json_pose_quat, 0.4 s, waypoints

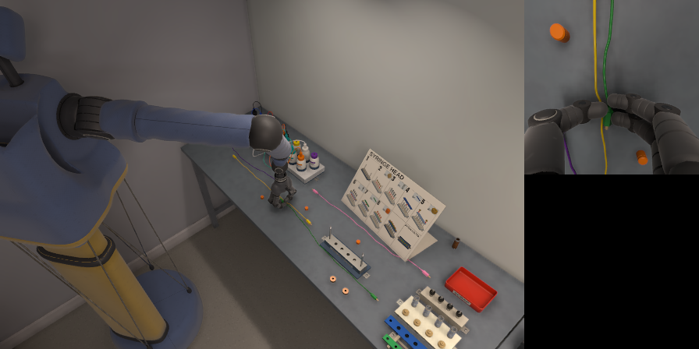R 394 -763 4, 0 0 -100, -72 69 1, 1, tips 0 -17 158, 15 3 159, -15 10 161. Base. Camera -764 -1083 1402, 67 24 -70, 23 -97 -10
{"arm": {"position": [0.394, -0.763, 0.004], "rotation": [0.001, 0.393, -0.919, -0.003], "gripper": 0.001, "thumb": [0.000, -0.017, 0.158], "index": [0.015, 0.003, 0.159], "middle": [-0.015, 0.010, 0.161]}, "base": [0.000, 0.000, 0.000]}

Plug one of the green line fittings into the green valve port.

{"arm": {"position": [0.394, -0.762, 0.007], "rotation": [-0.001, 0.389, -0.921, -0.002], "gripper": 0.000, "thumb": [0.000, -0.005, 0.152], "index": [0.015, -0.005, 0.155], "middle": [-0.015, -0.002, 0.154]}}
